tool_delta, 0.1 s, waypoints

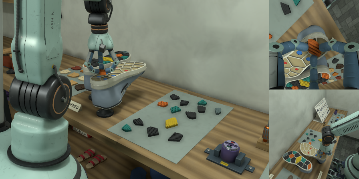R -123 350 938, 0 100 0, -95 0 32, 26, tips 0 -22 132, 18 10 132, -18 9 132. Base. Camera 542, 0 41 91, 100 0 0

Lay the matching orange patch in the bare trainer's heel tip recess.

R503512502499500492486t500505498i492495496m507499497 B500500500
